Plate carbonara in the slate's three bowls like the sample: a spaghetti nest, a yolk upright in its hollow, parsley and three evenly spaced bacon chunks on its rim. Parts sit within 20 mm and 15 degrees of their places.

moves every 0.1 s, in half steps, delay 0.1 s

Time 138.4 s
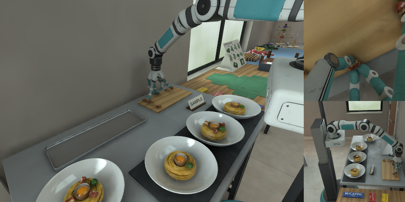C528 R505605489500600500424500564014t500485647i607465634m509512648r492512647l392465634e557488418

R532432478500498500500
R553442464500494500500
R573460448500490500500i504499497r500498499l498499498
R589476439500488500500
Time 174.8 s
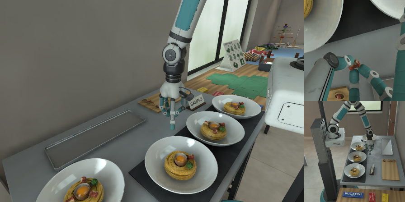C528 R519590389500600501407499538014t500485647i607465634m509513647r491511647l395466635e557434369

R498498381497488501500
R500498382499490502500
R501500380499490502500
R498500381497490501500
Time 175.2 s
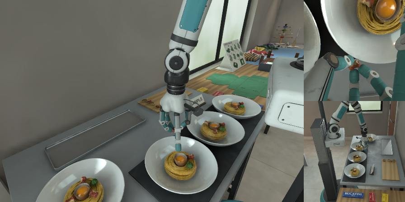C528 R519590364500600501405499530014t500485647i607465634m509513647r491511647l395466635e555432355

R499500384497490501500
R498500388
R498508410498496499500
R499518444
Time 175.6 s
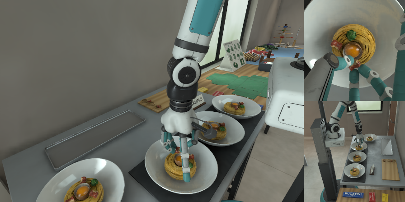C528 R519591342500600501403499525014t500485647i607465634m509513647r491511647l395466635e554432344

R501518474
R501508491
R501500498499500502500
hold
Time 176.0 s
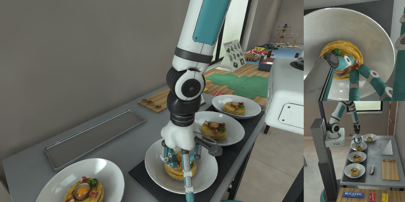C528 R518594334500600500403500524014t500485647i607465634m509513647r491511647l395466635e552435339

hold
R502502504500498500500
R504508505
R505516503500498500500
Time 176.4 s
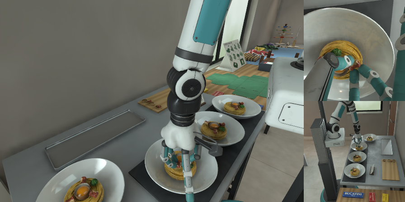C528 R518594334500600500403500523014t500485647i607465634m509513647r491511647l395466635e551436339

R502520501
R502520501
R502514501
hold
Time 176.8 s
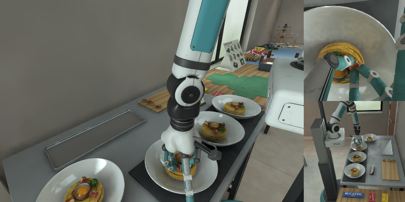C528 R518599334500600500403500522014t500485647i607465634m509513647r491511647l395466635e548439338

hold
hold
hold
hold
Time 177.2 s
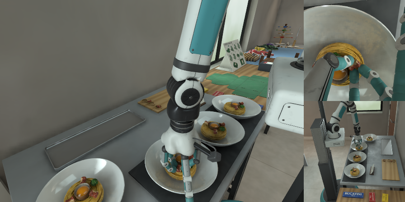C528 R518599334500600500403500522014t500485647i607465634m509513647r491511647l395466635e548439338

R503500502
R505500503
hold
hold
hold
